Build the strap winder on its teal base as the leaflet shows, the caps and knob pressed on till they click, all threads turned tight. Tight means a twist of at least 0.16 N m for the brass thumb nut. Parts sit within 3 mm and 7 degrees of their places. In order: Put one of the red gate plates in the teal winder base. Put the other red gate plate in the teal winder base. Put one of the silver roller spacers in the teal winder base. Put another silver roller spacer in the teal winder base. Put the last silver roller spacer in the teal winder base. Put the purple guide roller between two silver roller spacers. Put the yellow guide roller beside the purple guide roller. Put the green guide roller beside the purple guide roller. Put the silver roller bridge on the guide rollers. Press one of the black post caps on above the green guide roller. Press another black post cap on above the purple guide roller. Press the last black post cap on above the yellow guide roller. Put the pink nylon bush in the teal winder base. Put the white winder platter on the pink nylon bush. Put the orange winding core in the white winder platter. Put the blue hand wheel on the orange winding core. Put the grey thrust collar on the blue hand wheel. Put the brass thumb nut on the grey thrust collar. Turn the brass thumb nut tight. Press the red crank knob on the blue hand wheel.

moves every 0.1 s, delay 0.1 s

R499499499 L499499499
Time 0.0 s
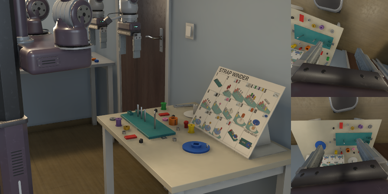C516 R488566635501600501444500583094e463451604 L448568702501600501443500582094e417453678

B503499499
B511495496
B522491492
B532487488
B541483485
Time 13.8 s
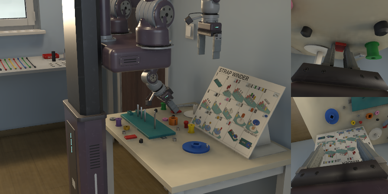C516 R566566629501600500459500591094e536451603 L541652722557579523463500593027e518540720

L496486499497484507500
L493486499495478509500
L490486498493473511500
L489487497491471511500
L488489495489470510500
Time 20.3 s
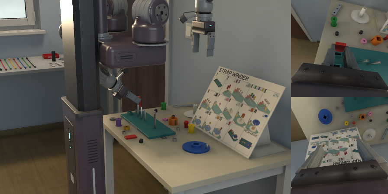C516 R562566641501600500458500591094e533450616 L493637711572562533541500409027e413552722

hold
L501499500
hold
hold
L500500499
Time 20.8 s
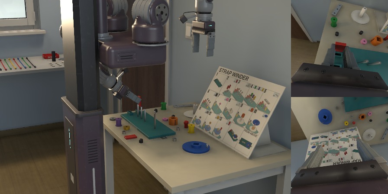C516 R562566641501600500458500591094e533450616 L494636712572561533541500409027e414552723

L499502499
L499503499
L499503498501499500500
L499504498
L499504498
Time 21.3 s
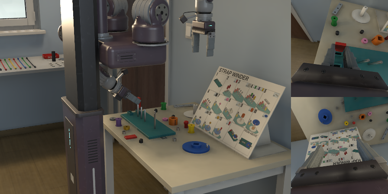C516 R562566642501600500458500591094e533450616 L493638711572561534542501409027e412554720

L499504499
L499504499
L499504499
L500504499
L500505499
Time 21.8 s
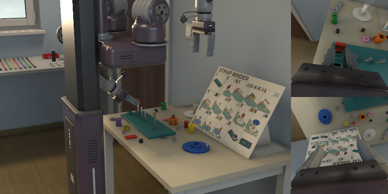C516 R562566641501600500458500591094e533450616 L492641711571561534542501409027e411555717

L500505500
L500504500
L500504499
L501499499
hold
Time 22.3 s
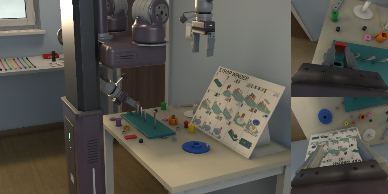C516 R562566641501600500458500591094e533450616 L492643711571561534542501409027e412557717

hold
hold
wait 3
L500497499501500500500
hold
L500500499
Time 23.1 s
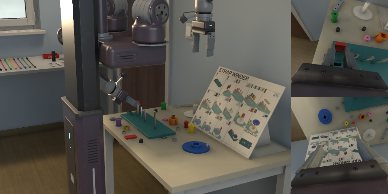C516 R562566641501600500458500591094e533450616 L492642711571561534542501409027e412557716

L500503500
L500504500
L501505500
L501505499
L500504499
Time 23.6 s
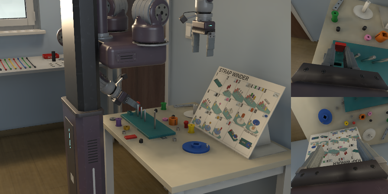C516 R562566641501600500458500591094e533450616 L492644711571561534542502409027e412558716

L500504499
L500504500
hold
hold
L500500500500500500500
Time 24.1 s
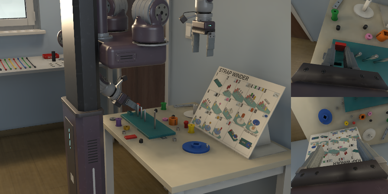C516 R562566641501600500458500591094e533450616 L492646711572560535542502409027e412559715

hold
hold
hold
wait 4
R501505495 L500499499500500500510
R502511490 L500498499
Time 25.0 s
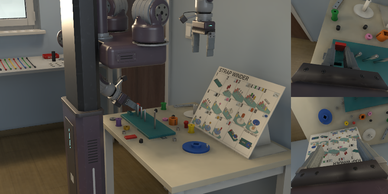C516 R562566641501600500458500591094e533450616 L492646711572560534542501409027e412559715

R504519483 L501493499500500501500
R505527477 L501485500
R506534470 L501473499500502500500
R508540466 L501465497500506501513
R508542464 L502470492499517502500
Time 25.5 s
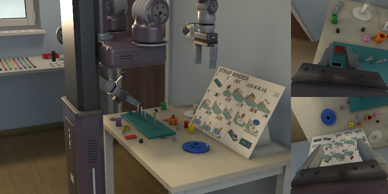C516 R564579631500600500458500591094e543456617 L492639711572561534541502409037e411554717

R508543463 L503480486499528502500
R508543463 L502488483499532503500
R507541465e538538479 L501493480500533503500
R506536469e532535479 L500497479500533503500
R505530473 L499499479501532504500
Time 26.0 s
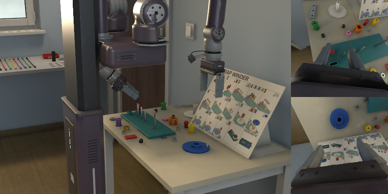C516 R568603612500600501458499591094e565475610 L493629704575565497494501400050e424537740

R504522481 L498500481501532504500
R503514488 L497500482501533503500
R501506494 L496501483502533503500
L496501484502532503500
L496501484502532503500
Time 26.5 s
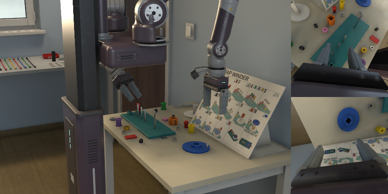C516 R569613602501600500458500591094e573486603 L492629693552572453432501427050e459529756

L495502485503532502500
R500500499 L495502486503532502500
L495502487503532501500
L495502488504532501500
L495502489504532501500
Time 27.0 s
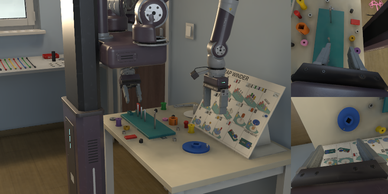C516 R570613602501600500458500591094e573486603 L490630686518575437404501474050e488526755

L494502489504532500500
L495503489504532499500
L495503489503532499500
L495503490503532499500
L496502490504531498500
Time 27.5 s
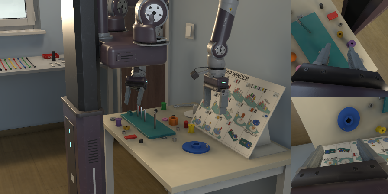C516 R570613602501600500458500591094e573486603 L487632680479580444406500535050e521525736

L497503489504532498500
L498503488503532498500
L499504487502531497500
L499506479501527497500
L501508469501522497500
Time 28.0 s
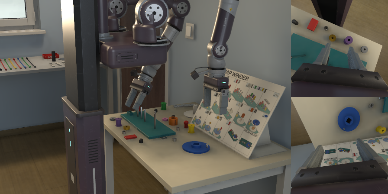C516 R570614602501600500458500591094e573486603 L487634674456584470443499582050e541523699

L503511456501512498500
L504513446
L502513447
L502511454
L502507467
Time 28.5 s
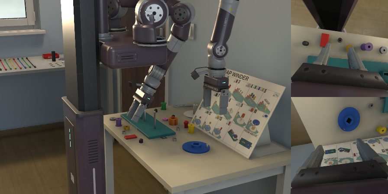C516 R570614602501600500458500591094e573486603 L488641647452586482462498593050e537528645

L502504479
L501502490
hold
hold
hold
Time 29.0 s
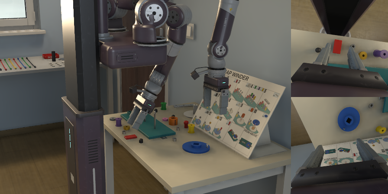C516 R570614602501600500458500591094e573486603 L489643639452586481461499592050e535528639

hold
hold
R498498500 L498500501
hold
hold
hold
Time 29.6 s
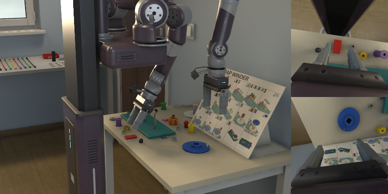C516 R569613602501600500458500591094e573486603 L489643639452586480461500592050e535528639

R499499501 L499502498498500502500
L499504497497500505500
L498510497497500507500
L498515497497500507500
L498517499498500505500
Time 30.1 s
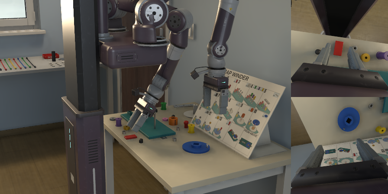C516 R570613602501600500458500591094e573486603 L488647638445581477461500592050e536532642

L499516500
L499512500
L500507500500500499460
L500503501500500499460
L499500501500500499460
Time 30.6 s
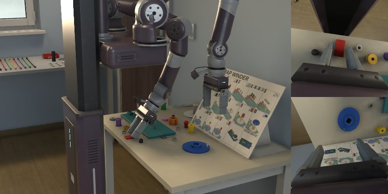C516 R569613602501600500458500591094e573486603 L488653638443579476462500592028e536541643

hold
L499499500
L499494500
L499489500
L499487500
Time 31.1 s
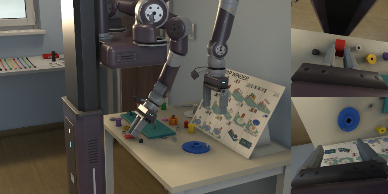C516 R570613602501600500458500591094e573486603 L488651638444579476461500592027e536539643

L499488501
L498492501
hold
hold
hold
B498498500
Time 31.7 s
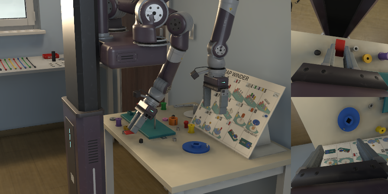C516 R569613602501600500458500591094e573486603 L488648638443579476462500592027e537535643

B490493500
B480486500
L497499498500500500500 B470480500
B462474500
B455469499
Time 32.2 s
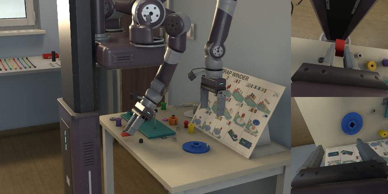C516 R563613592501600500458500591094e565486590 L482648627443579476461500592027e529536630

B450466499
B449464500
B449464500
B451466500
B456470499
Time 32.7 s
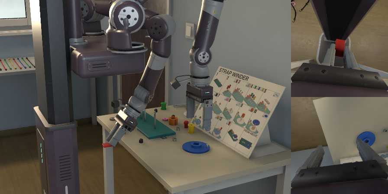C516 R548613565501600500458500591094e551486566 L466648601443579476462500592027e515536606

R498499502500500500500 B463475499
B472480500
B481487500
B491494500
hold
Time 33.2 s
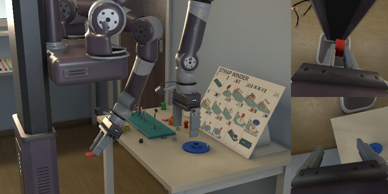C516 R536613545501600501459500591094e540486547 L455648581443579477462500592027e504536587

hold
hold
hold
hold
hold
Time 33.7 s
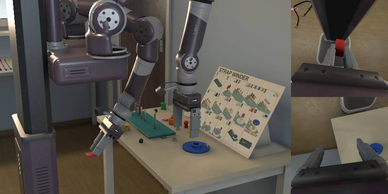C516 R536613546501600500459500591094e540486547 L455648582443579476462500592027e504536587

hold
hold
L500499508499500498500
L502497517499499495500
L506496529498498490500
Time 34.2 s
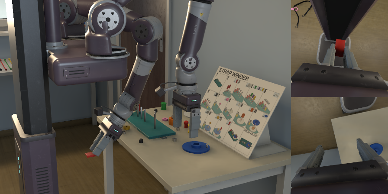C516 R536613546501600500459500591094e540486547 L455647583444579476462501592027e504536588

L509495541499497485500
L511494551502497482500
L511493557505498480500
L510493562510500482500
L510492565516500486500
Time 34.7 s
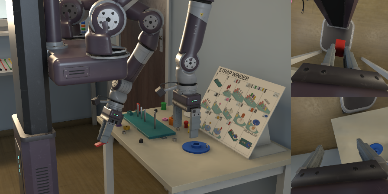C516 R536613546500600500459500591094e540486546 L462645609474593474459513590027e504527629

L511491564518500484500
L513491565518500480500
L515491568520499477500
L515490569523499476500
L514489569525499477500
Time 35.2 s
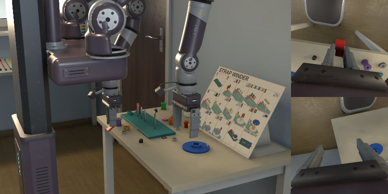C516 R536613546501600500459500591094e540486546 L468640642505600502460501592027e488519654

L514488568524499478500
L516487566517499477500
L516487565509501476500
L515487565504502476500
L513489564503503477500
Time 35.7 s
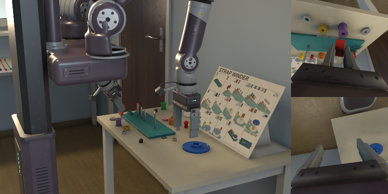C516 R536613546501600500459500591094e540486546 L476634678545583533456488589027e458521678

L511497557503503481500
L509506548502502485500
L506512531502501490500
L503514513501500494500
L501509503
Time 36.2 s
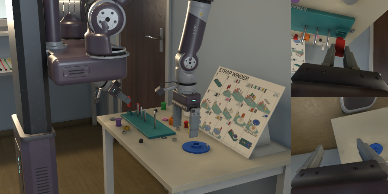C516 R536613546501600500459500591094e540486546 L482636706569564534457498590027e441530688

L500502499500500499500
L500499499
hold
hold
hold
hold
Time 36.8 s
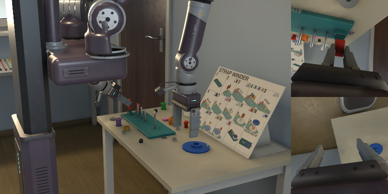C516 R536613546501600500459500591094e540486546 L482638707571562534457500590027e441534688

L500498499
hold
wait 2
L500500499
L500502499501500499500
L500504499501500498500
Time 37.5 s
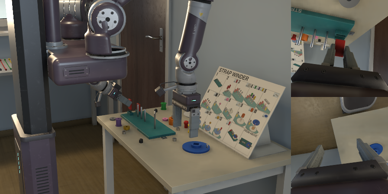C516 R536613546501600500459500591094e540486546 L482639707571561534457499590027e441534688

L500504499
L500503499
L500504499
L500504499
L500504499
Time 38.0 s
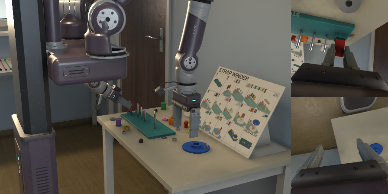C516 R536613546501600500459500591094e540486546 L483641707572560534457500590027e441537687

L499504499
L499499499
hold
hold
hold
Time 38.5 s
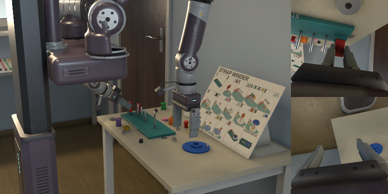C516 R536613546501600500459500591094e540486546 L483642707572561534457500590027e441538687

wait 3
L500497499500501499500
L500496499501501498500
L500499499
L499502499
L499503499
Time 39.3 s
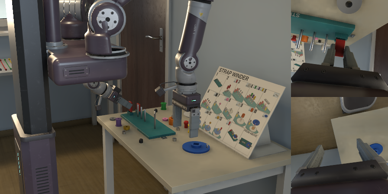C516 R536613546501600500459500591094e540486546 L483641706573559534458500591027e440538687

L499504500
L499506500
L500500500500500500500
L500500500499500502500
hold
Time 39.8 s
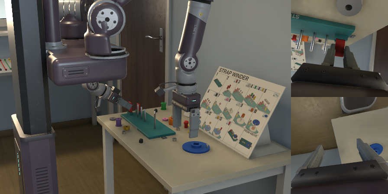C516 R536613546501600500459500591094e540486546 L483642706574558534458500591027e440539687

hold
hold
hold
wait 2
L500501499
hold
